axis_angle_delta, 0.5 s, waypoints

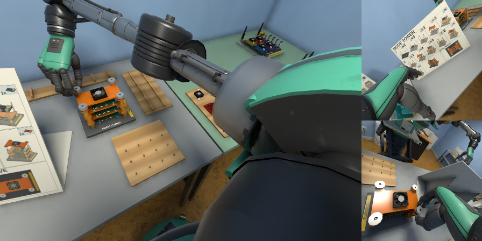R 582 -144 120, -2 2 -100, -64 77 3, 25, tips 15 27 124, 24 67 126, 6 67 125, -10 40 66, -22 40 59. L 383 372 213, 0 0 -100, -88 48 0, 96, tips 15 12 123, 21 -106 124, 4 -106 125, -13 -107 122, -28 -104 102. Base. Head -46 46. Camera 112 -57 483, 38 -50 -78, -71 -70 10

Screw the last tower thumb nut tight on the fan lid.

right position: 0.1 -0.1 0.0; rotation: 0.00 0.00 -1.00 14.9; gripper: 0.1; thumb: 0.1 1.0 -0.2; index: -0.1 -0.8 -0.2; middle: 0.0 -0.7 -0.2; ring: 0.0 0.0 -0.3; little: 0.0 0.0 -0.2
left position: 0.0 0.0 0.0; rotation: 0.04 -0.98 0.21 0.2
base: 0.0 0.0 0.0
